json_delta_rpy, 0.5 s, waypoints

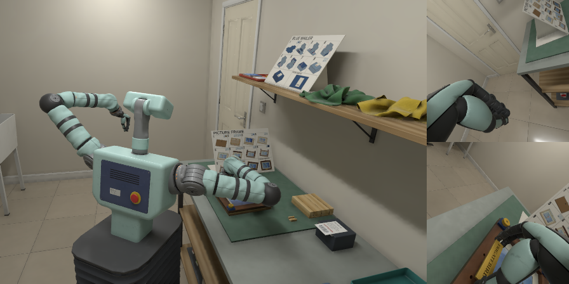R 444 -217 918, 1 -1 -100, 74 68 0, 65, tips 13 1 105, 20 79 105, 5 79 105. L 410 362 1156, 1 0 -100, -100 3 -1, 0, tips 12 -36 104, 20 -41 105, 6 -43 105. Base. Camera -826 -658 1635, 88 35 -33, 38 -92 5

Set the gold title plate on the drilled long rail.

{"right": {"position": {"x": 1.1, "y": -0.5, "z": -5.8}, "grip": 0.62, "thumb": {"thumb_x": 0.3, "thumb_y": 13.4, "thumb_z": 0.5}, "index": {"index_x": -0.3, "index_y": -6.4, "index_z": 0.5}, "middle": {"middle_x": -0.1, "middle_y": -7.3, "middle_z": -0.1}}, "left": {"position": {"x": 0.3, "y": 0.3, "z": -0.2}, "rotation": {"roll": 0.0, "pitch": 0.1, "yaw": 0.0}, "thumb": {"thumb_x": 0.4, "thumb_y": -2.6, "thumb_z": -1.0}, "index": {"index_x": -0.5, "index_y": 1.7, "index_z": -0.2}, "middle": {"middle_x": 0.1, "middle_y": 2.0, "middle_z": -0.5}}, "base": {"forward": 0.1, "left": 0.1, "turn_left": 0.0}}
